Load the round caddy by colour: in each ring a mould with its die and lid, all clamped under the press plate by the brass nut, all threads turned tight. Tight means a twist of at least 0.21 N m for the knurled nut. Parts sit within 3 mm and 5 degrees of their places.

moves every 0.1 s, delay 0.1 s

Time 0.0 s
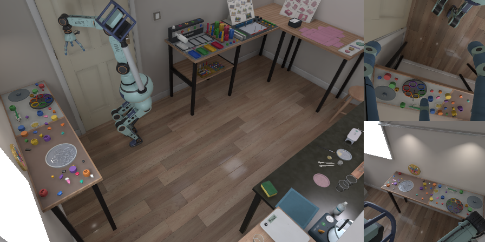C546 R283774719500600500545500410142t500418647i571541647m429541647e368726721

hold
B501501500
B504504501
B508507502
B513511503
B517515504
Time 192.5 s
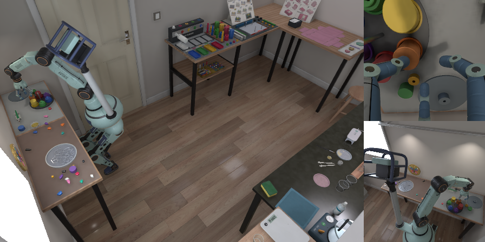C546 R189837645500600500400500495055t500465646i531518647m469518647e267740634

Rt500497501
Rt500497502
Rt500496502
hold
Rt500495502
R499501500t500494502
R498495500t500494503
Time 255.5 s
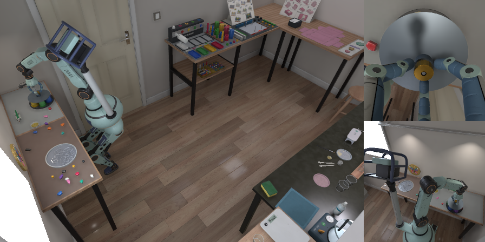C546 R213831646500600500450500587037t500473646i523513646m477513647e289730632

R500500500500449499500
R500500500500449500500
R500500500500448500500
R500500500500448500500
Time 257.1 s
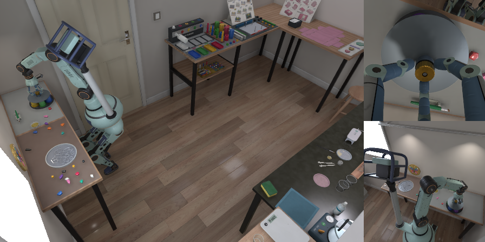C546 R213830646500600500548500412038t500473646i523513646m477513647e289730632

R500500500500458500500
R500500500500469500500
R500500500500483500500
hold
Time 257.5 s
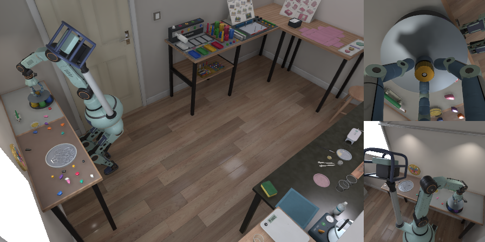C546 R213830646500600500590500457038t500473646i523513646m477513647e289730632

hold
R500500500500503500500t500504500i496498500m504498500
R500500500500507500500
R500500500500514500500t500504500i496498500m504498500
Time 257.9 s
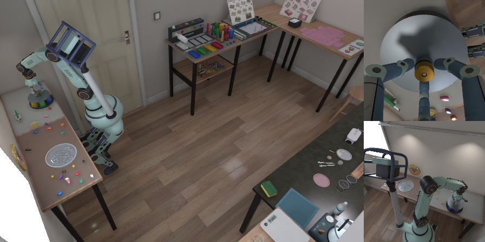C546 R213830646500600500592500460036t500474646i522513646m477513647e289730632

R500500500500522500500t500504500i496498500m499500500
R500500500500535500500t500504500i496497500m499500499
R500500500500546500500t500499500i499500499m502499499
R500500500500551500500t500504498i492497496m509495497
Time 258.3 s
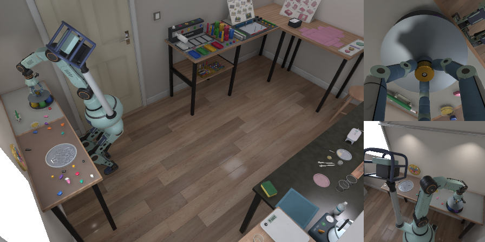C546 R213830646500600500573500431030t500478647i520510647m478512647e289730632

R500500500500552500500t500509496i486494493m514491494
R499500500500551500500t500512495i483491492m517489492
R499500500500552500500
R499500500500552500500i483492492
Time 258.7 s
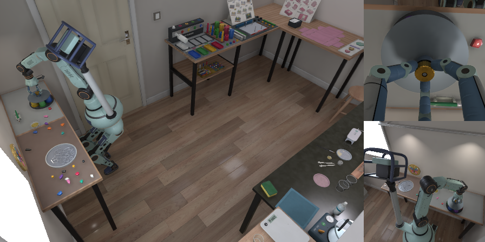C546 R213831646500600500504500400027t500479646i519509646m481513646e289730632

R500500501500552500500m515489492
R500500501500552500500i482494492
R499500501500552500500m514488492
R499500501500553500500
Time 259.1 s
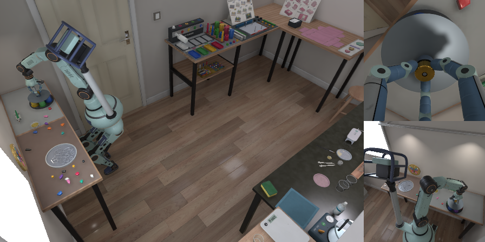C546 R213831646500600500433500425027t500479646i519509646m482513646e289730632

R499500501500552500500
R500500501500552500500
R500500501500552500500
R500500501500552500500
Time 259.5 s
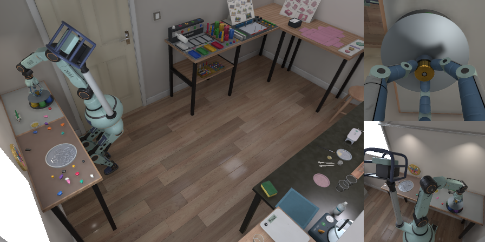C546 R213831646500600500400500494027t500479646i519509646m482512646e289730632

R500500501500551500500
R500500502500551500500
R500500502500552500500
R500500501500553500500
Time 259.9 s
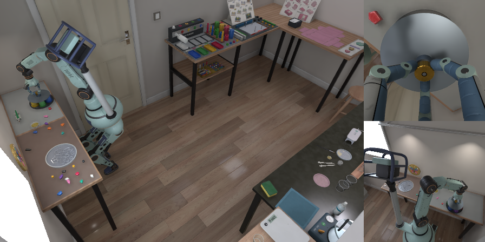C546 R213831646500600500425500566027t500479646i519509646m482512646e289730632

R500500501500553500500
R501500501500552500500
R501500501500552500500
R501500501500552500500
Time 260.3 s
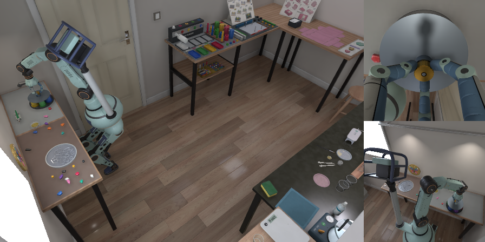C546 R213831646500600499493501600026t500479646i518508646m481512646e289730632

R501500501500552500500
R500500501500552500500
R500500500500552499500
R500500500500553499500i484495492
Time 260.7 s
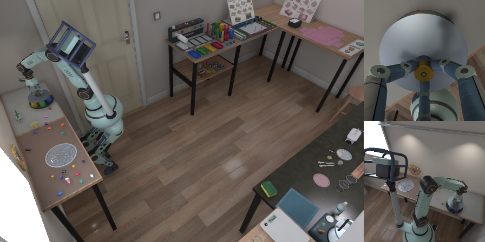C546 R213831646500600499565501576026t500479646i518509646m481511646e289730632

R500500500500550500500
R500500500501541500500
R500500500501531500500
R500500500500518500500t500510496i487496494m513491494
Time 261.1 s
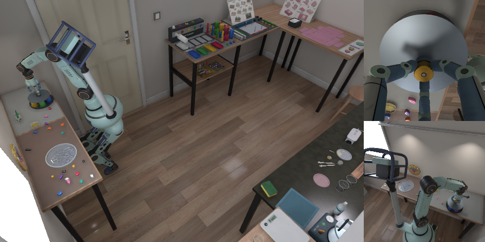C546 R213831646500600500599500515026t500479646i517509646m481511646e289730632

Rt500508497i490497496m511492495
hold
hold
R500500500500497500500t500504499i495498498m506496498
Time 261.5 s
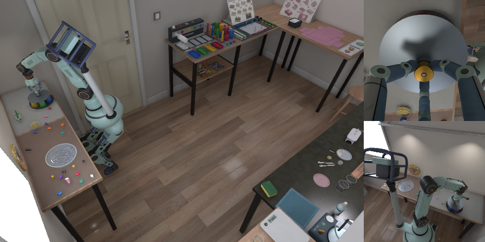C546 R213831646500600500600500499027t500479646i518510646m480512646e289730632

R500500500500493500500t500501500i499500500m501500500
R500500500500486500500t500498500i502501500m498501500
R500500500500478500500t500496500i503502500m497502500
R500500500500466500500
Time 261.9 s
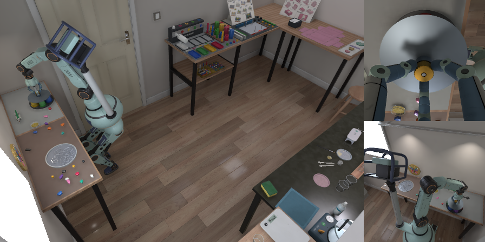C546 R213831646500600500599500510030t500477647i518511647m479512647e289730632

R500500500500454500500m499501500
R500500500500449500500i503501500
R500500500500449500500t500499500
R500500500500449500500i502501500
